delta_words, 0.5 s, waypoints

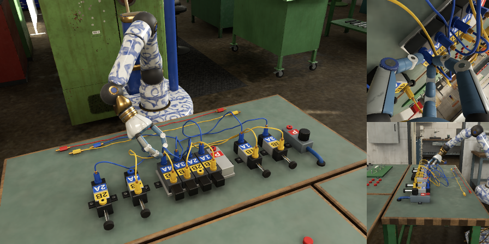R -101 621 800, 59 71 -38, 56 -70 -44, 16, tips 0 -17 146, 10 12 146, -9 13 146. Base. Camera 701, -2 53 85, 100 3 0

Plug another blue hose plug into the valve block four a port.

R right 5 up 8 near 4 tipaway 1 tipleft 1 close 16t500499500i493492496m506491497 B500500500
